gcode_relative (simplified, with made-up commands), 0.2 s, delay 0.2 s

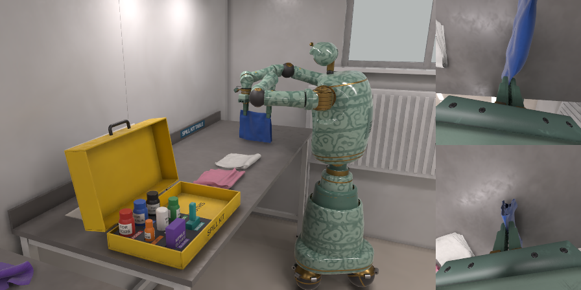R 559 38 173, 1 1 -100, -14 -99 -1, 4. L 406 60 175, 1 1 -100, -13 -99 -1, 3. Base. Camera -260 2138 667, 41 -86 -30, -90 -43 -1

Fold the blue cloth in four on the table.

T1 G91 G1 X2.0 Y-9.5 Z2.3 A0.3 B-0.9 C-5.6 S0.4
T2 G91 G1 X7.1 Y6.0 Z2.6 A0.5 B-0.6 C-5.6 S1.6
